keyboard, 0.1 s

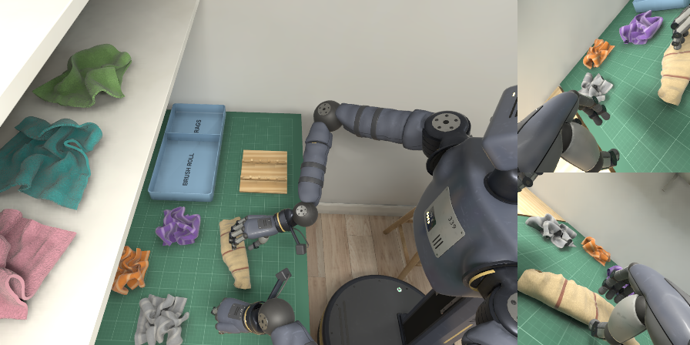R -46 1009 529, -45 89 -5, -88 -45 -10, 40, tips 15 20 124, 21 74 126, 4 74 125, -13 75 122, -28 77 109. L -54 948 291, 0 100 0, 92 0 -38, 45, tips 15 -17 124, 24 -77 126, 6 -77 125, -10 -40 66, -21 -39 59. Base. Camera 1840, 0 78 63, 100 0 0

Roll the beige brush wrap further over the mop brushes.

R> a3 f1
